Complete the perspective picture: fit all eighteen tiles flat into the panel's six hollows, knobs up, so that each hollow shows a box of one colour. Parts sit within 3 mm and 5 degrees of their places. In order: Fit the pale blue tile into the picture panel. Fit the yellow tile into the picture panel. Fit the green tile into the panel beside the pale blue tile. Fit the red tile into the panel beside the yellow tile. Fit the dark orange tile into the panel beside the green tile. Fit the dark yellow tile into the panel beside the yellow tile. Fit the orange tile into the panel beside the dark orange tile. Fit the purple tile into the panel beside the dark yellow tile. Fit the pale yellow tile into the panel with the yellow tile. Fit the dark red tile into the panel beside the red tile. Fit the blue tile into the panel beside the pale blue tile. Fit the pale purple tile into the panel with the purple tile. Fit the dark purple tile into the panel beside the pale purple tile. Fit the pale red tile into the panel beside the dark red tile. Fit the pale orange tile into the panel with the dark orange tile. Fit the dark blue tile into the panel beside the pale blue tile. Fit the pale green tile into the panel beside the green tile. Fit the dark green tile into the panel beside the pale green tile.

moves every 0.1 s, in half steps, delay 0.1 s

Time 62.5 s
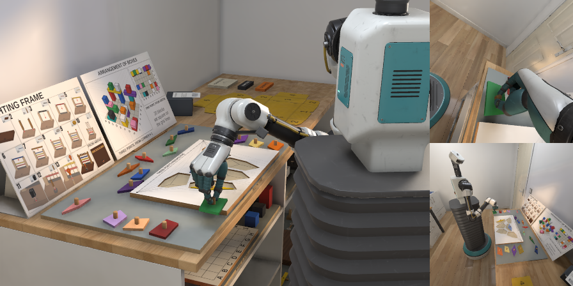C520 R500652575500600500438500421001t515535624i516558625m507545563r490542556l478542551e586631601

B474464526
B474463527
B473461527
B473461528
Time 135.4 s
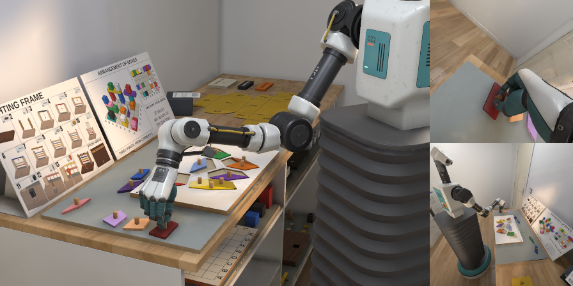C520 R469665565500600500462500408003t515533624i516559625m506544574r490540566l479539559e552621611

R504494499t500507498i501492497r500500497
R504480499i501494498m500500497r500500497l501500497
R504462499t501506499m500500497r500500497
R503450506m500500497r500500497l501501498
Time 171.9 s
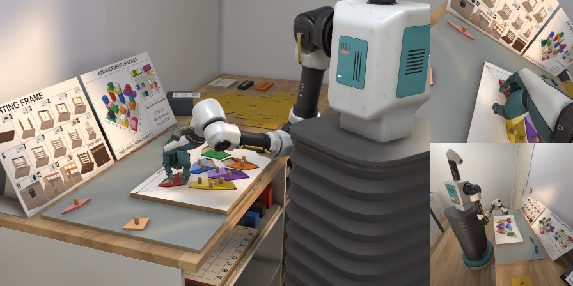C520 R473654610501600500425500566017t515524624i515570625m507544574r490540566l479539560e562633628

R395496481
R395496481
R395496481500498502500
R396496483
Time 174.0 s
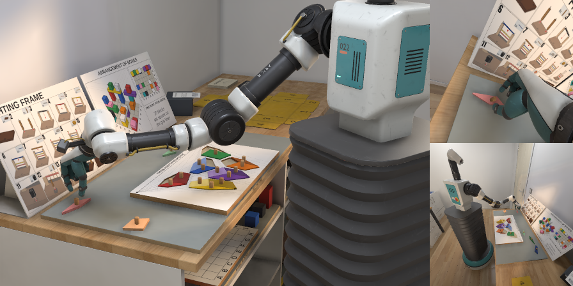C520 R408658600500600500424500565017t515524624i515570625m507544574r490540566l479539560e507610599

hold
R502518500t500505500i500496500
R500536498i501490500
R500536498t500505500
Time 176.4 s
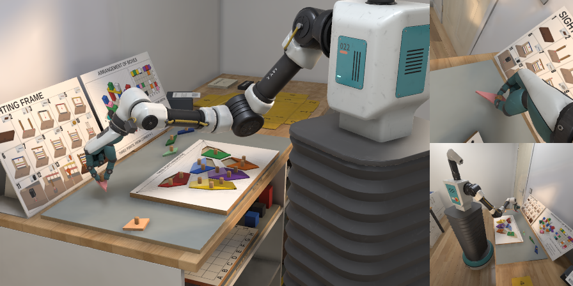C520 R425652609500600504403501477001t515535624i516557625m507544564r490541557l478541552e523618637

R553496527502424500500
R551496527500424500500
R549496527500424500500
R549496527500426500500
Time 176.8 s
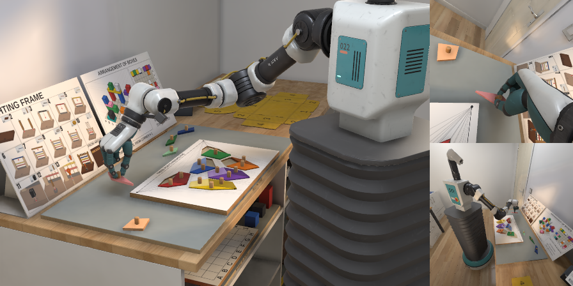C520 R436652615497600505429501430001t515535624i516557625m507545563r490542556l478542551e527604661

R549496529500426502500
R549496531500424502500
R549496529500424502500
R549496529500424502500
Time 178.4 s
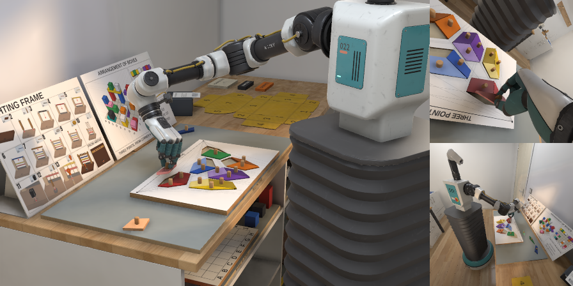C520 R468653633491599492580502440001t515535624i516557625m507545563r490542556l478542551e522583673

hold
R500516498500500500500
R500532496500498500500
R502532496
R502520498
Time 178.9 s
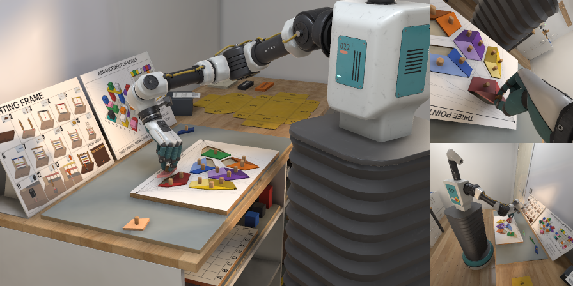C520 R468657633491599492580502441001t515535624i516557625m507545563r490542556l478542551e523588670

R506510506
R508502512502500500500
R506500510504500496500
R500502502506500492500
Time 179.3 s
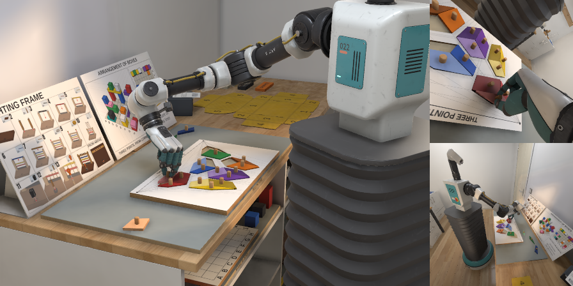C520 R468660634492599492581502441001t515535624i516557625m507545563r490542556l478542551e524590670

R496506496508500488500
R496506494510500486500
R498504492508500490500
R500502494504500494500
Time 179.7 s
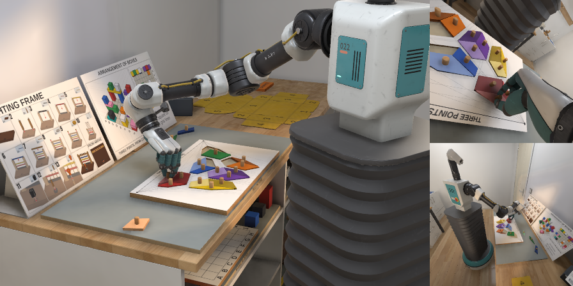C520 R468662635499600497581499441001t515535624i516557625m507545563r490542556l478542551e522598663

hold
hold
R502496500t502505499i501495499r500501500
Rt500502500i500498500
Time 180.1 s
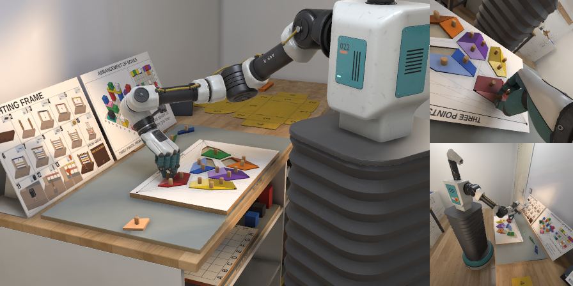C520 R468662634502600498581497441001t515535624i516557625m507545563r490542556l478542551e521600660

Rt500499500i500501500r500499500
R502494498t500497500i500503500r500499500
R502478498t500495500i500505500
R500462496t500491500i499510500m500498503r500499504l500498504
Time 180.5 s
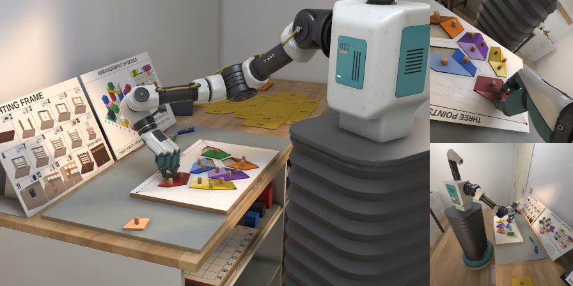C520 R468662634502600498581497441004t515533624i516559625m507545563r490542556l478542551e521600660

R498456484500510500500t500493500m500499503l500499503
R495464466500524500500m499499507r500499507l501498506
R489478442500540500500m499500506
R482490422500554502500m500501504r500500504l500500503
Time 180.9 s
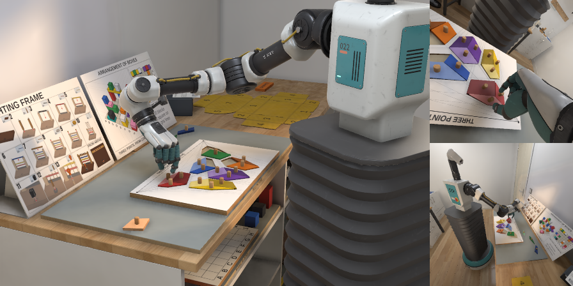C520 R467655631502600499576498435016t515525624i515568625m507544567r490541561l478540555e520595664

R480498408500562502500m500501503l500500502
R480498402500566500500m500500502r500500502l500500502
R478498399500570500500m500500502
R478498399502570502500m500500502
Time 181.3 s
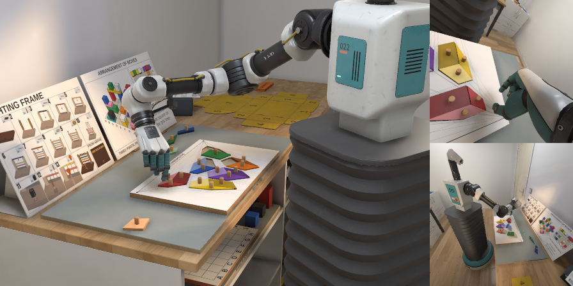C520 R463654614501600499543498410017t515524624i515569625m506544572r490540565l479539559e522597664

R478498399502572502500
R477498397500572502500
R476498399500570502500m500500501
R476498401500568502500
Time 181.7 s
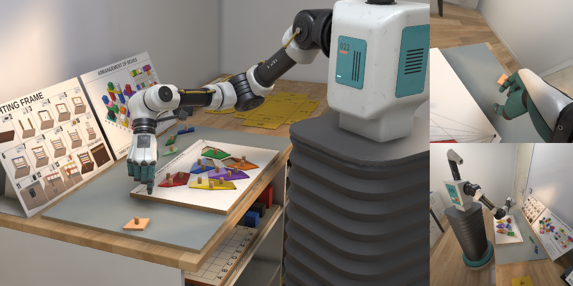C520 R458654594501600500495500400017t515524624i515569625m506544574r490540566l479539560e526608656

R478502409502562502500
R482508422502554502500
R489514446502538502500
R495516468502522500500
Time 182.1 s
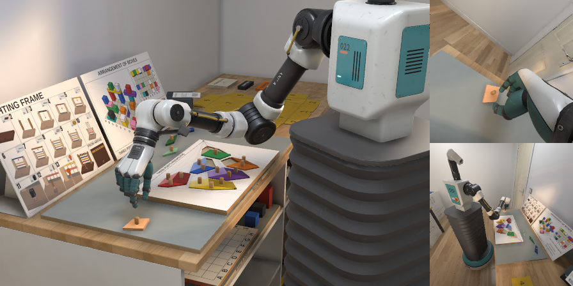C520 R453655576501600499453500412017t515524624i515569625m506544574r490540566l479539560e532624633

R500510486502510500500
hold
hold
R502498498
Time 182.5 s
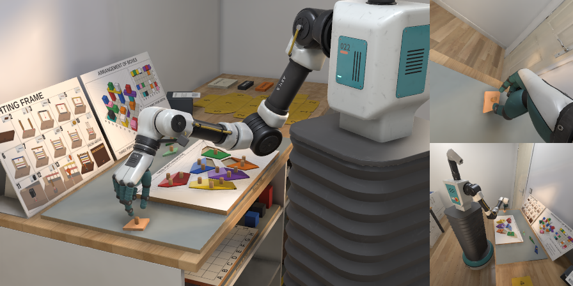C520 R452657572501600500444501417017t515524624i515569625m506544574r490540566l479539560e534628625

R502502498t500504500i500495500
R500518498
R498536498500500502500t500504500i500495500
R500536498t500504500i501495500
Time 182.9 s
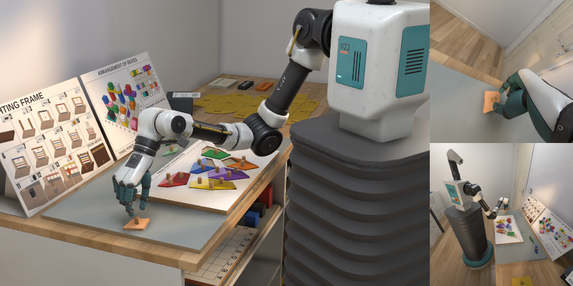C520 R452659571500600500444500417012t515527624i515566626m506544574r490540566l479539560e534628624

R500520498i501495500
R502506498t500503500i500496500
R502500500t500503500
Rt500503499i500496499m500500499
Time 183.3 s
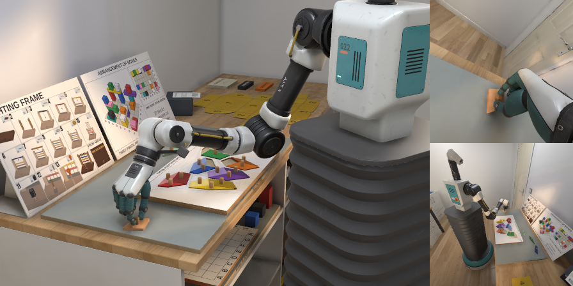C520 R452665571500600500444500417006t515531624i516560626m506544574r490540566l479539560e536629623

Rt499503500i500498500m499500500
Rt500502500i501497499
Rt500506499i501493498m500500498r500500498l500500498
Rt501507498i501492497m501500497r500500497l501500497
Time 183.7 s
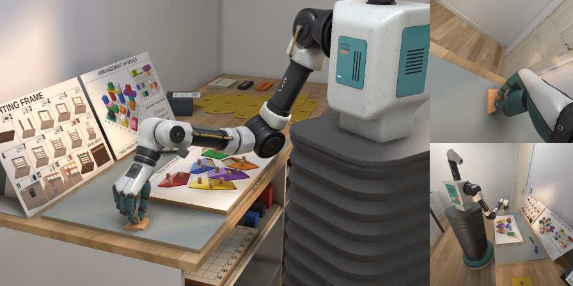C520 R452665571500600500444500417002t515533624i516558625m506544574r490540566l479539560e536629623

R502494498t501508498i501492498
R502476498m500500497r500500497l501501497
R502454498m500500497r500500497
R500436498m500500497l500500498
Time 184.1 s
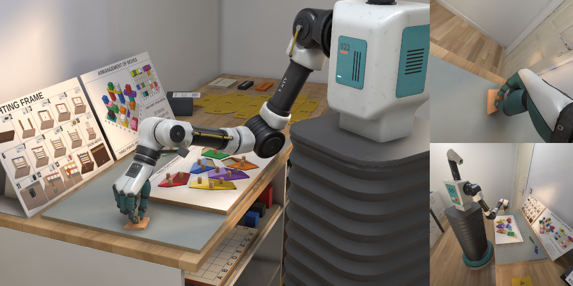C520 R452663571500600500444500417001t515534624i516557625m507544571r490540563l479540556e536629624

R502436500m500500497r500500497l500500498
R502458500
R502484498m500500497r500501497l500501498
hold
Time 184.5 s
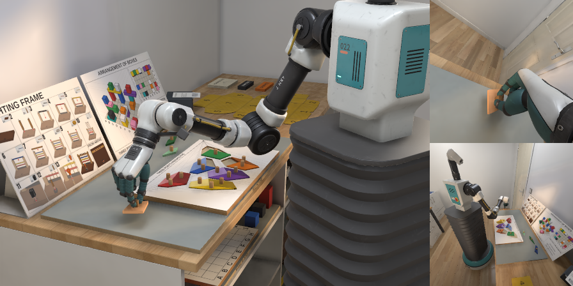C520 R452652572499600500444500417001t515534624i516557625m507544567r491540559l479540553e532627626

Rm500500497r499501498l500501498
hold
hold
Rm500501499r500502499 B499500500
B497498501
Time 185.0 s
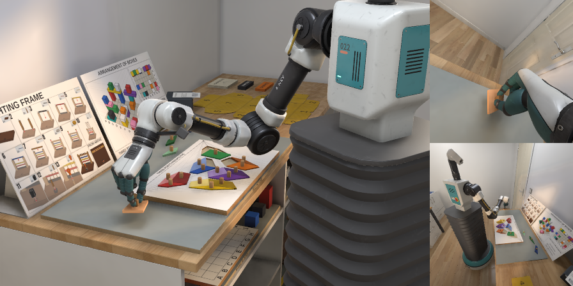C520 R452652571500600500444500417001t515534624i516557625m507544564r490541557l478541551e532627625

B493495501
B489493502
B484491502
B481488503
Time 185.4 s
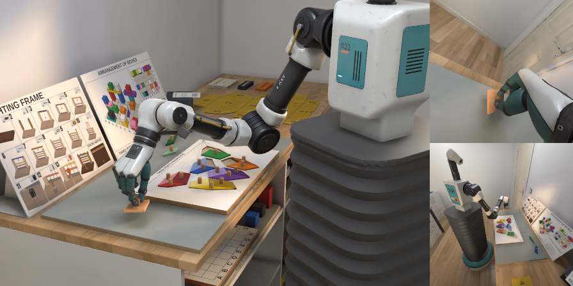C520 R453652573500600500444500417002t515534624i516557625m507545563r490543556l478541551e533627628

B477486503
B474484503
Rt502508497 B470482504
B468480505
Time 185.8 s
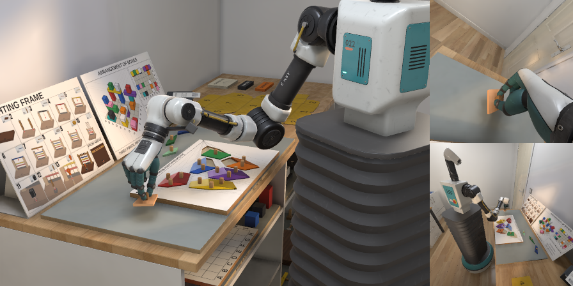C520 R458652582500600500445500417002t515534624i516557625m507545563r490543556l478541551e538627637

B465479505
B462477505
B460475506
B458473506
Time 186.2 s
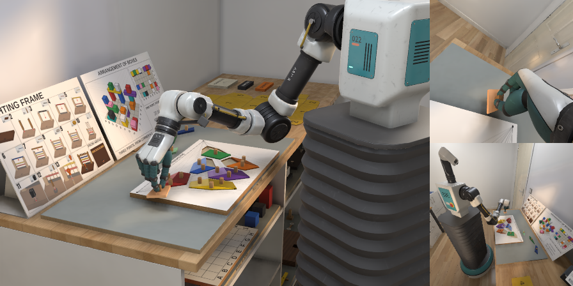C520 R465652595500600500446500416001t516534624i516557625m507545563r490543556l478541551e545627651

B456473506
B455473506
B454472507
B453471507
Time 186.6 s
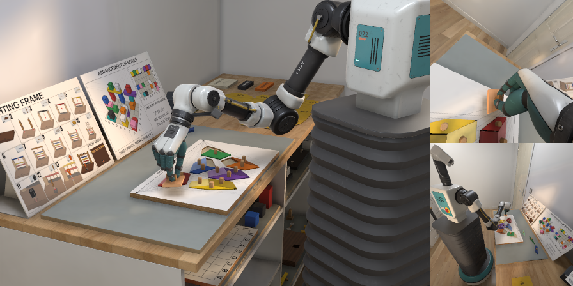C520 R475652612500600500447500415001t516534624i516557625m507545563r490543556l478541551e553627670

B453471507
B453471506
R502496500 B453471506
B453471507
